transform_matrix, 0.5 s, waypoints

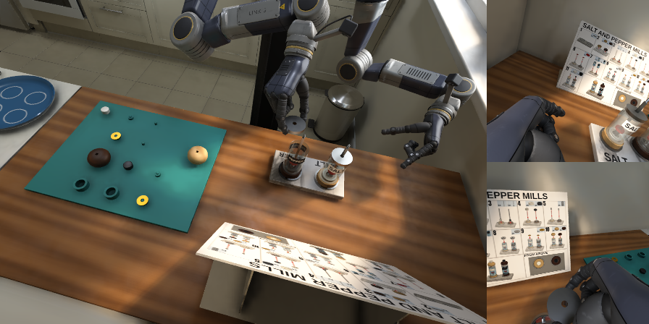R 503 94 1055, 27 39 -88, 81 -58 0, 29, tips 16 17 124, 16 78 126, 7 45 63, -10 43 56, -22 42 51. L 403 390 951, 30 -81 -50, -94 -34 0, 72, tips 15 12 123, 15 -106 124, 6 -44 74, -10 -40 66, -22 -39 59. Base. Camera 928 48 1463, -57 -8 -82, -24 97 7
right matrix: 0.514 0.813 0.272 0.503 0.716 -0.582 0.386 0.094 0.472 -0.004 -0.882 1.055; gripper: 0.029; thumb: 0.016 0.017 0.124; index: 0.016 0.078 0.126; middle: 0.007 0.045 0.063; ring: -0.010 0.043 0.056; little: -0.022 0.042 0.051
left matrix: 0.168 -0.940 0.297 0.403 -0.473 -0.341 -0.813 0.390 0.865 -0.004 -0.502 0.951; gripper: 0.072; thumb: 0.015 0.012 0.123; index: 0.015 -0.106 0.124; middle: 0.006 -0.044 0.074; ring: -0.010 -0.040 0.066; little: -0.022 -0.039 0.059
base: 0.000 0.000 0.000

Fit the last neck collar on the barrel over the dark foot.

right matrix: 0.514 0.813 0.275 0.502 0.715 -0.583 0.386 0.126 0.474 -0.002 -0.881 1.044; gripper: 0.014; thumb: 0.018 0.035 0.121; index: 0.017 0.060 0.122; middle: 0.007 0.044 0.063; little: -0.021 0.041 0.052
left matrix: 0.168 -0.940 0.297 0.403 -0.473 -0.341 -0.812 0.391 0.865 -0.004 -0.502 0.950; middle: 0.006 -0.043 0.075; little: -0.021 -0.039 0.060
